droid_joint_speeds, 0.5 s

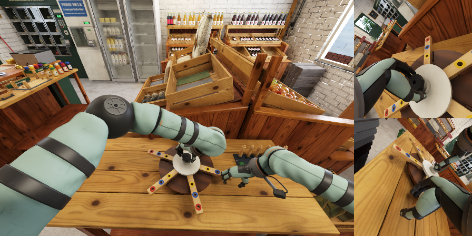R joints 27 68 -34 119 103 -67 -12, 389 -218 891, 0 0 -100, 31 95 0, 42, tips 13 12 105, 17 67 106, 4 67 105. L joints 110 9 -106 78 118 -105 173, 479 -37 935, -1 1 -100, -64 -77 0, 44, tips 13 -11 105, 18 -67 105, 4 -67 106. Torso joints 271. Base. Head 1 32. Camera 134 -1 1412, 79 1 -61, 1 -100 0

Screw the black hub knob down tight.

[0.00, 0.00, 0.00, 0.00, 0.00, 0.00, 0.00, 0.47, 0.000, 0.000, 0.000, 0.000, 0.000, 0.000, 0.000, 0.000, 0.000, 0.04, -0.03, -0.06, -0.03, 0.05, 0.05, 0.00, 0.46, 0.000, 0.000, 0.000, 0.000, 0.000, 0.000, 0.000, 0.000, 0.000, 0.001, 0.000, 0.000, 0.000, 0.00, 0.00]
